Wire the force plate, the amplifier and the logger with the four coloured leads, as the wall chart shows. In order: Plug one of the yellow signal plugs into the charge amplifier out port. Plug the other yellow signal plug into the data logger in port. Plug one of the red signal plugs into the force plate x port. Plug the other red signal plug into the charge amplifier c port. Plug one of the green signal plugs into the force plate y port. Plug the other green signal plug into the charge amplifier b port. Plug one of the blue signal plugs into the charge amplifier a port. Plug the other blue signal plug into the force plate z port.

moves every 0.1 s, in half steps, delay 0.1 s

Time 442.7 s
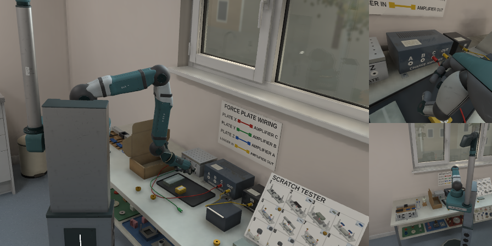C521 R513732668517588545597494476012t518528606i518566608m507544574e478601648

R491500440469484488500
R491500440469486490500
R493500440468486493500
R493498440467486497500
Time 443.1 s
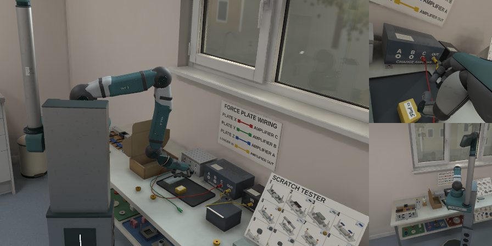C521 R511732654521594525598481490012t518528606i518566608m507544574e480600641

R493498440467486501500
R493500440468484503500
R493500440466484505500
R493502440467484507500
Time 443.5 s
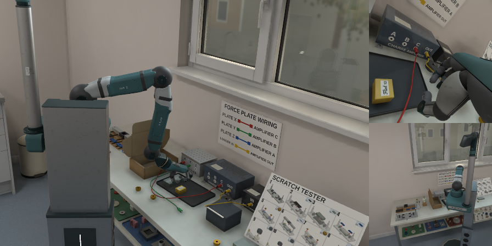C521 R509732640519598503598481507012t518528606i518566608m507544574e480597633

R495504440469484509500
R495506440470484511500
R493510440470482511500
R494518444473484510500
